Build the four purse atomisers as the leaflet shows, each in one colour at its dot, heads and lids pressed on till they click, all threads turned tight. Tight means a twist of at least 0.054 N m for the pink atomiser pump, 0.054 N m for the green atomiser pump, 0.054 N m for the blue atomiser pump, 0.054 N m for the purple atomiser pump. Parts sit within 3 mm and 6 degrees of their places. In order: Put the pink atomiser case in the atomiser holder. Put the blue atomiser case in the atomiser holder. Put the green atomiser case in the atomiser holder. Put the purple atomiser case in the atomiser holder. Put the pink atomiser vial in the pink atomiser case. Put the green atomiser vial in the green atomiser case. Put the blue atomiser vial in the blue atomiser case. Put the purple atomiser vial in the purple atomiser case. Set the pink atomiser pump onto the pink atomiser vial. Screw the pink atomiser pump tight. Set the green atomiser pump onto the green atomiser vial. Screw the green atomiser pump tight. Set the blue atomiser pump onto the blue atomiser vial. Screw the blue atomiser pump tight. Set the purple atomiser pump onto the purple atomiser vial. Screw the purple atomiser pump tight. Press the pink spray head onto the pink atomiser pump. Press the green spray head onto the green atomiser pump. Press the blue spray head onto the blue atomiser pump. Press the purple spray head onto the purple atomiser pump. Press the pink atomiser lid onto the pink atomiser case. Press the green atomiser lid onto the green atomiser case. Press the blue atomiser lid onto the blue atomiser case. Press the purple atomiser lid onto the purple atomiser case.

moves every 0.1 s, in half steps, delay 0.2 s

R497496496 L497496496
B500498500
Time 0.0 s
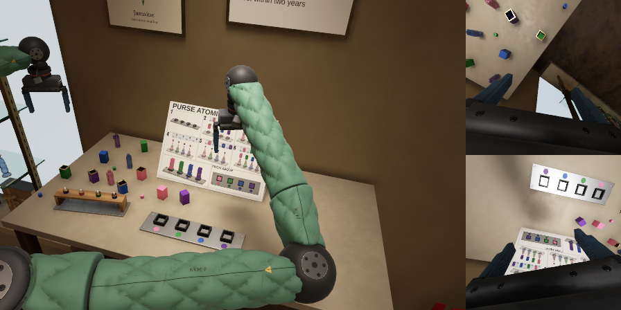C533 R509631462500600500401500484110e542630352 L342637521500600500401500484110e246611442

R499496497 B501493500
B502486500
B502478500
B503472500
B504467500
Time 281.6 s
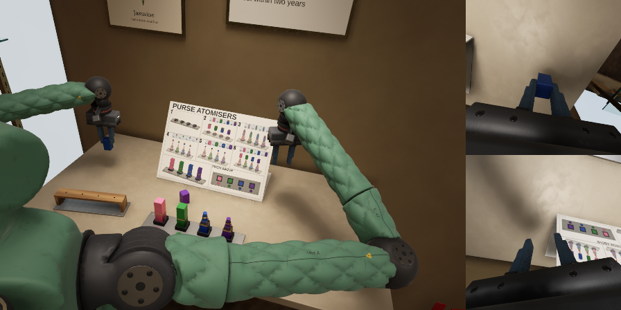C533 R550653479500600500401500484040e597644371 L393666517500600501401500513025e286623452

L582488424500504500500
L582488424500504500500
L581490426498504499500e563490522
L581490426e565490521
L578488427501504498500e564498520
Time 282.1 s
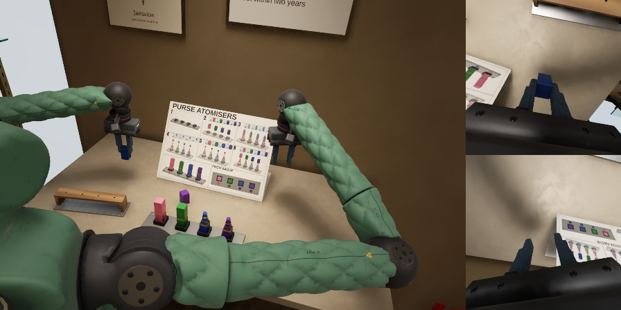C533 R550653479500600500401500484040e597644372 L416663497500600500401499516025e299620458

L578488427
L580490428500504500500
L582490424498504499500
L581488426498504499500
L582488424
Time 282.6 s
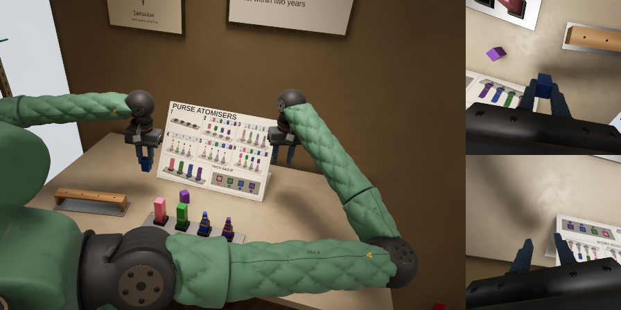C533 R550653479500600500401500484040e597644372 L441661475500600500402500520025e316618462

L581490426500504500500
L582490424
L579490425501504498500
L579488425501504498500
L577490429500504500500
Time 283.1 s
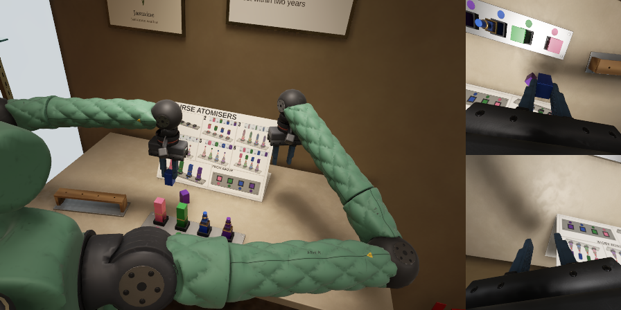C533 R550653479500600500401500484040e597644372 L463659457500600500403500523025e340615465

L577494429
L569500436499502497500
L554506449499502497500
L537514460500502500500
L521518475500502500500
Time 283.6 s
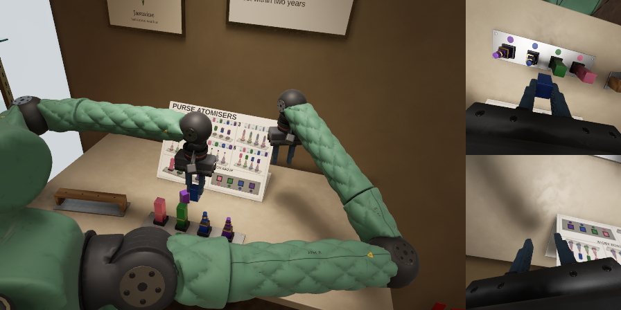C533 R550653479500600500401500484040e597643372 L485659438500600500403500526025e361613464

L511516487
L503510495
hold
hold
hold
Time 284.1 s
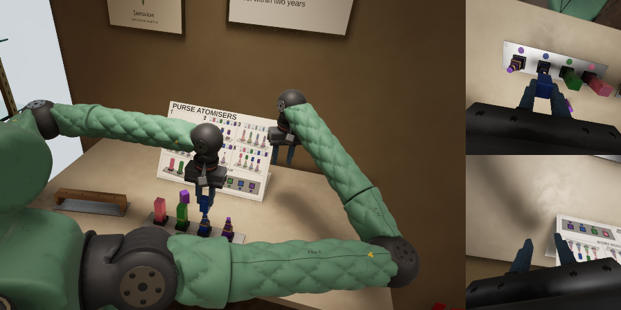C533 R550653479500600500401500484040e597643372 L488663435500600499404500527025e365615463

L499506497
L496516498
L496524498
L498528499
L499526497
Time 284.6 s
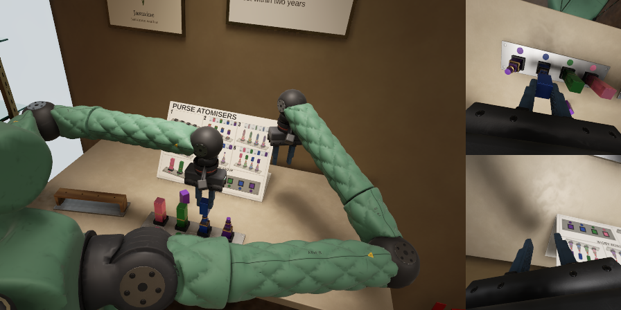C533 R550653479500600500401500484040e597643372 L488667435500600500404500527025e365617463

L497520496
L497516496
L499516497
L499516497
L499514497
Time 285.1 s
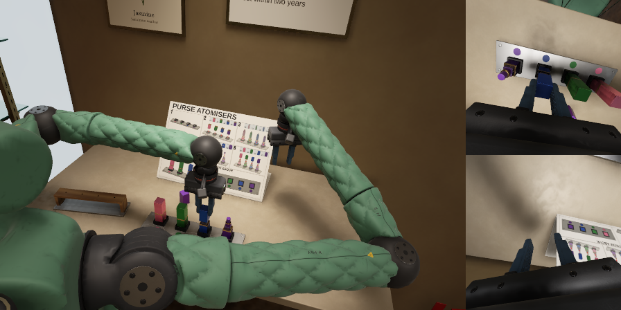C533 R550653479500600500401500484040e597643372 L488673435500600500404500527025e365620464

L499510497
L497508496
L497506496
hold
L499506497500500500500
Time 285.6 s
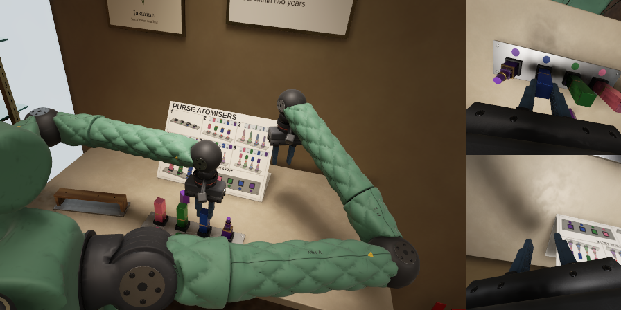C533 R550653479500600500401500484040e597643372 L488675435500600500404500527025e365621464

hold
L498506499500500500520
hold
L499504497
L499502497
L497492496
L497474496
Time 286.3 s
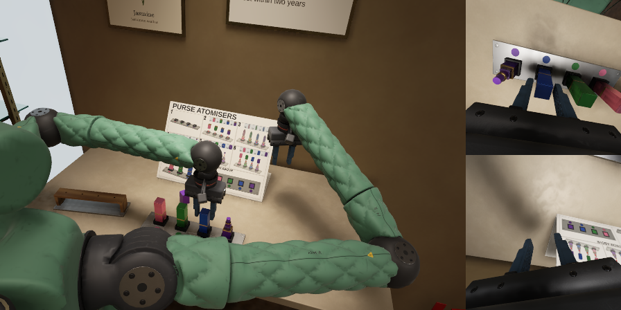C533 R550653479500600500401500484040e597643372 L488676435500600500404500527045e365622464

L496456498500498500500
L492432507500492500500
L485420522500484500500
L477440538500474500500
L471478550500466500500
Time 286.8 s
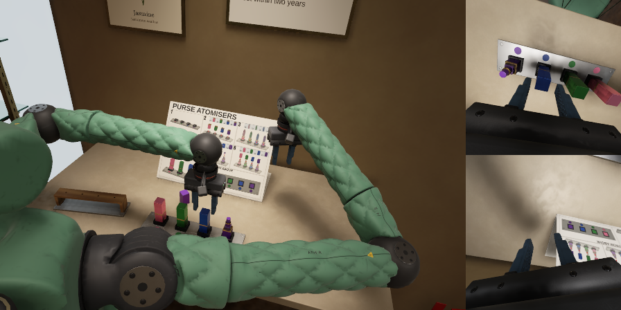C533 R550653479500600500401500484040e597643372 L487665437500600500403500522045e363614463

L468502556500464500500
L467512557500462500500
L468516556502462501500
L470516552502462501500
L467516553501462498500
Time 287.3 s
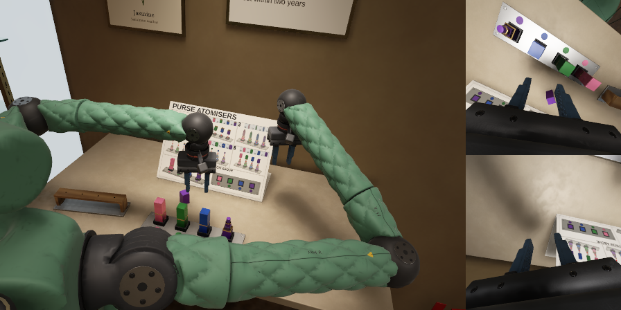C533 R550653480500600500401500484040e597643372 L480662451500600500401500490045e353614464

L466518555501462498500
L469522554500464500500
L472528548500466500500
L476538540502472501500
L482542527502480501500
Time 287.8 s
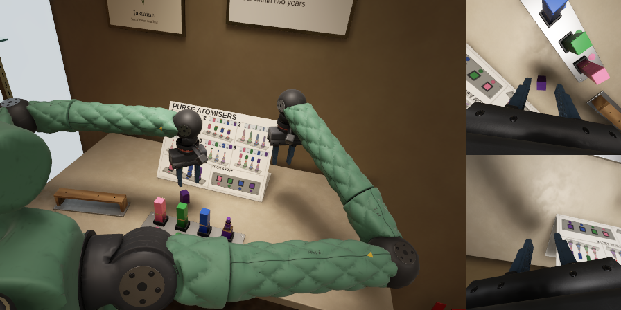C533 R550653479500600500401500484040e597644372 L470670468500600500412500453045e344617465

L488536514500488500500
L493528505
L497516501
L498506499
hold
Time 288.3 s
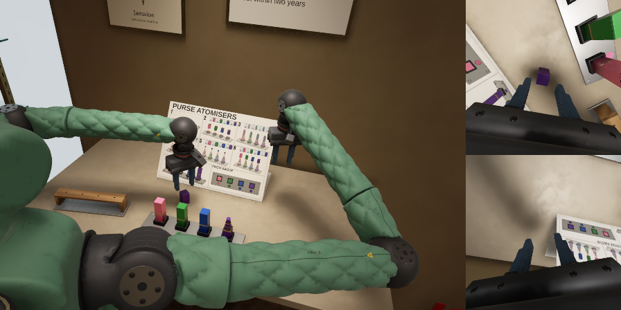C533 R550653479500600500401500484040e597644372 L468679472500600500417500444045e342622465

hold
hold
L499510497
L499526497
L499534497500498500500
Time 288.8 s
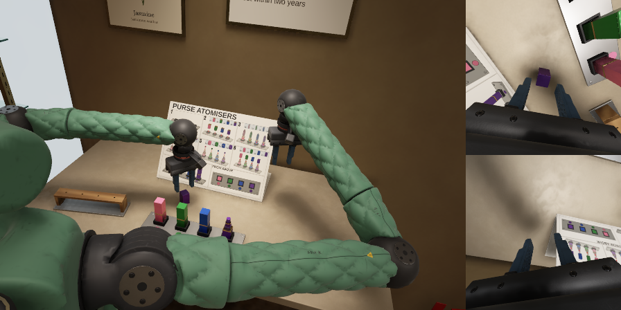C533 R550653479500600500401500484040e597644372 L468680472500600500417500444045e341622466

L498530499
L497522496
L497514496
L499506497
hold
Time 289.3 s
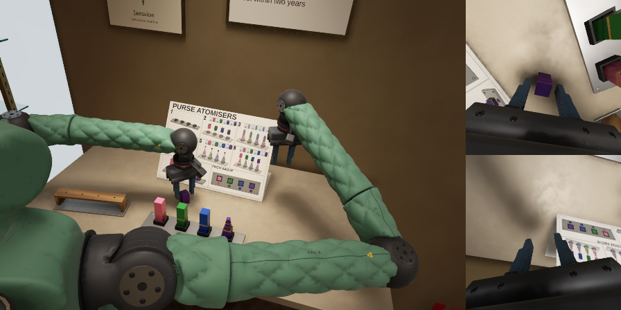C533 R550653479500600500401500484040e597644372 L468688472500600500418500443045e342626466

hold
hold
L498498499503500499469
hold
L497496496500500500500
hold
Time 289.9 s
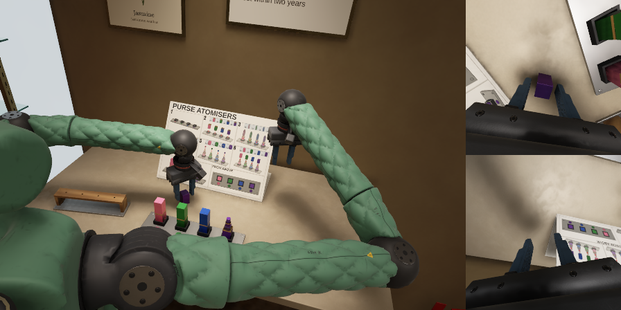C533 R550653479500600500401500484040e597644372 L468689472500600501418500443025e342627466

hold
hold
L499486497
L499466497
L504438493500504500500
L511412483500508500500
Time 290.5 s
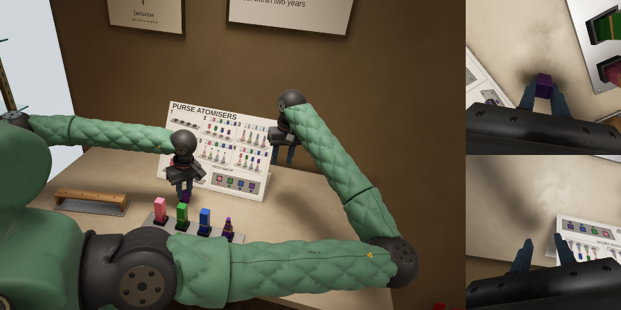C533 R550653479500600500401500484040e597644372 L468686472500600500418500443025e342625466

L525406468500516500500
L540418451500526500500
L552440441500534500500
L554464435500538500500
L555476433500538500500
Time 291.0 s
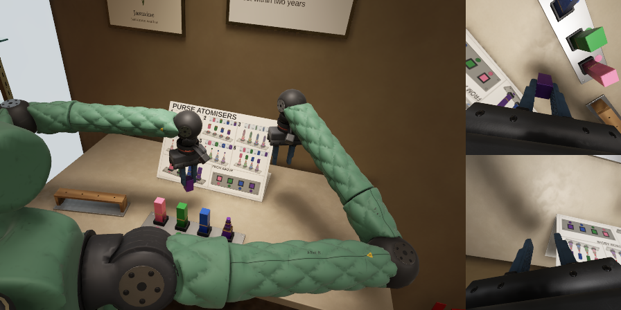C533 R550653479500600500401500484040e597644372 L475666464500600500410500457025e350614465

L556480432500538500500
L555482433500538500500
L558482433500538500500
L554482435499536497500
L551486436499536497500
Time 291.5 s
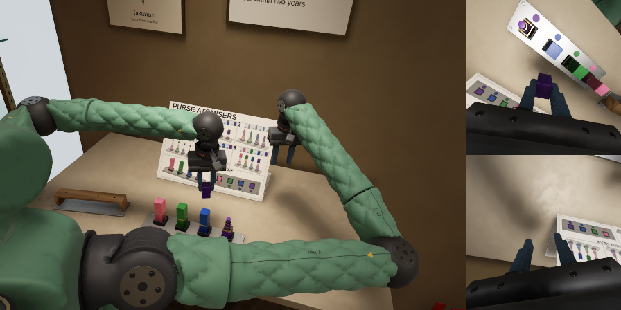C533 R550653479500600500401500484040e597643372 L491660447500600500400500493025e368612462

L545494444500532500500
L540502451500526500500
L528510465500520500500
L515516478501512498500
L506516487
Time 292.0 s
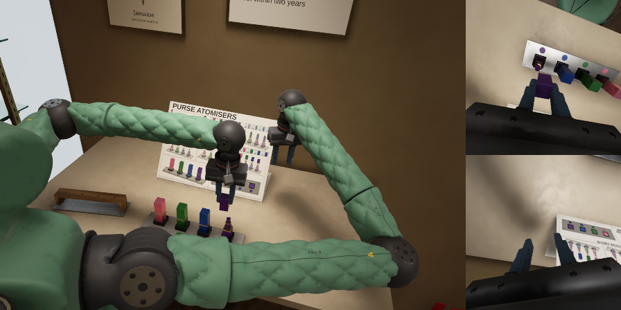C533 R550653479500600500401500484040e597643372 L505659432500600500403500522025e382612459

L500508496500502500500
L499502497
hold
hold
hold
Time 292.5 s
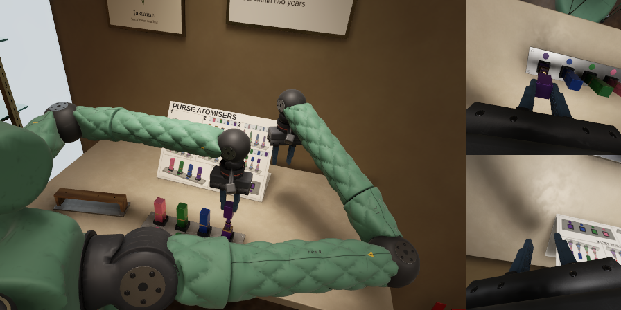C533 R550653479500600500401500484040e597643372 L506663430500600500404500527025e383614459

hold
L496504498
L496514498
L498524499
L499528497
L499526497
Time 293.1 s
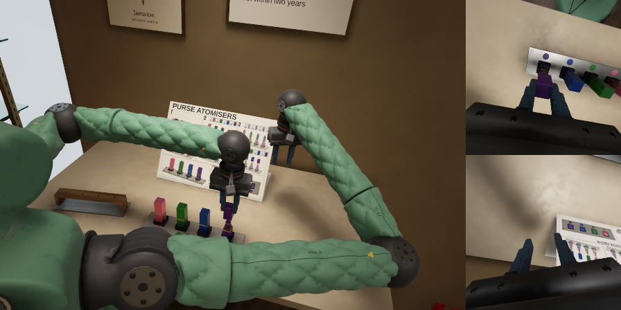C533 R550653479500600500401500484040e597643372 L506665430500600500404500526025e383615459

L497520496
L497518496
L499516497
L498516499
L496514498
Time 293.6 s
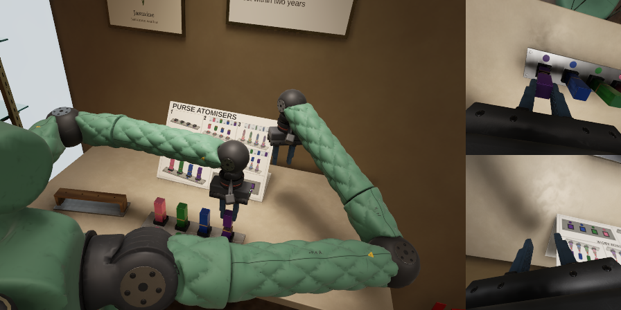C533 R550653479500600500401500484040e597643372 L506673430500600500404500526025e383618459

L497512496
L499508497
hold
hold
hold
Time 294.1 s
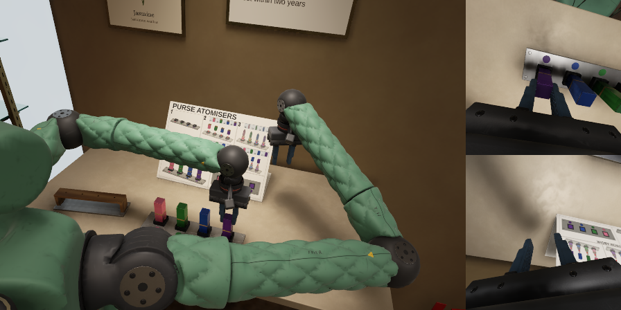C533 R550653479500600500401500484040e597643372 L506675430501600500404500526025e383619460

L499504497500498500527
hold
L497502496
L496492498
L496476498
